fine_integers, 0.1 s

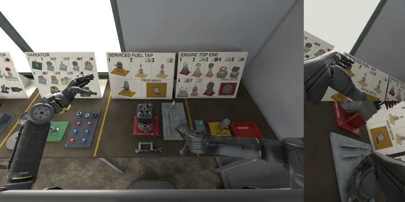R 400 -171 8, 19 -28 -94, 83 55 0, 1, tips 15 28 90, 15 47 91, 5 37 56, -8 34 51, -18 34 46. L 504 255 299, 38 -90 -22, -92 -35 -17, 81, tips 13 10 103, 18 -89 104, 3 -89 105, -11 -90 102, -24 -88 86. Base. Head 0 53. Camera 127 0 676, 60 0 -80, 0 -100 0
40007,-17122,794,13378,24913,-2366,126,1484,2791,8994,1550,4702,9122,526,3653,5610,-796,3433,5065,-1772,3384,4579,50410,25489,29865,16224,-12943,14534,8060,1262,1029,10332,1775,-8899,10427,334,-8948,10526,-1057,-9014,10208,-2362,-8787,8574,0,0,0,-14,9209

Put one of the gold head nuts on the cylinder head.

39997,-17105,2540,13376,24910,-2363,0,1502,3037,8889,1652,4351,8910,520,3654,5601,-805,3454,5063,-1746,3389,4577,50410,25486,29864,16221,-12951,14541,8060,1262,1028,10332,1775,-8898,10428,334,-8947,10526,-1057,-9014,10208,-2363,-8786,8575,4,0,-1,-16,9209
